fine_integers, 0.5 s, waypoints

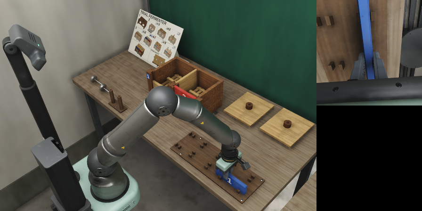R 446 -295 47, 0 0 -100, -100 0 0, 14. Base. Camera -275 -809 1234, 45 60 -66, 74 -66 -9
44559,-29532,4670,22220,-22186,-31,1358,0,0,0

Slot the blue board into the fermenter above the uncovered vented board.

45134,-27610,11685,22212,-22218,-29,0,-4,62,0
